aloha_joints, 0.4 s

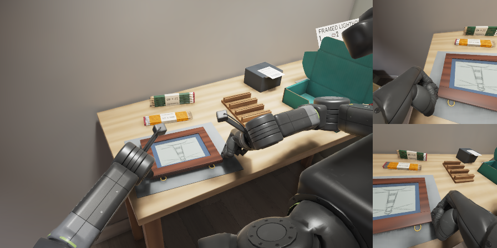R joints 72 17 -79 120 30 -113 138, 444 3 23, 23 36 -90, 72 -68 -9, 0, tips 21 44 80, 17 47 124, 7 44 75, -10 40 66, -22 39 60. L joints 70 68 -71 122 50 -61 89, 492 235 23, 7 -43 -90, -93 -34 9, 0, tips 21 -44 80, 17 -50 125, 6 -44 74, -10 -40 66, -23 -39 60. Torso joints 211. Base. Camera -43 396 608, 70 -39 -60, -50 -87 -2
[1.220, 1.189, -1.236, 2.128, 0.878, -1.059, 1.561, 0.00, 0.021, -0.044, 0.080, 0.017, -0.050, 0.125, 0.006, -0.044, 0.074, -0.010, -0.040, 0.066, -0.023, -0.039, 0.060, 1.258, 0.302, -1.378, 2.102, 0.523, -1.975, 2.401, 0.00, 0.021, 0.044, 0.080, 0.017, 0.047, 0.124, 0.007, 0.044, 0.075, -0.010, 0.040, 0.066, -0.022, 0.039, 0.060, 0.211, 0.000, 0.000, 0.000]

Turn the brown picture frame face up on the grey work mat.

[1.252, 1.231, -1.213, 2.114, 0.963, -1.051, 1.490, 0.00, 0.021, -0.044, 0.080, 0.017, -0.052, 0.125, 0.006, -0.044, 0.074, -0.010, -0.040, 0.067, -0.022, -0.038, 0.060, 1.314, 0.356, -1.370, 2.170, 0.596, -1.988, 2.425, 0.00, 0.021, 0.044, 0.080, 0.016, 0.050, 0.125, 0.007, 0.044, 0.075, -0.010, 0.040, 0.066, -0.022, 0.039, 0.060, 0.210, 0.000, 0.000, 0.000]
